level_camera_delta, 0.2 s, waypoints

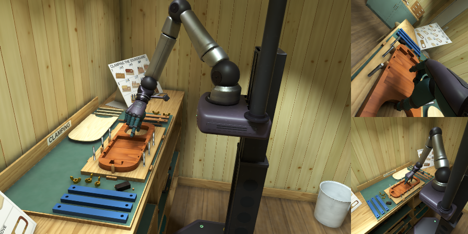R -155 555 1075, -20 96 -17, -19 -21 -96, 58, tips 15 -1 126, 18 98 126, 5 45 94, -10 41 66, -21 40 59. Base. Camera 647, 2 41 91, 100 -5 0

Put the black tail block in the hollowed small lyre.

R500499500500500500514t500488498i498507498m501498481r500500500l500500500 B499500500
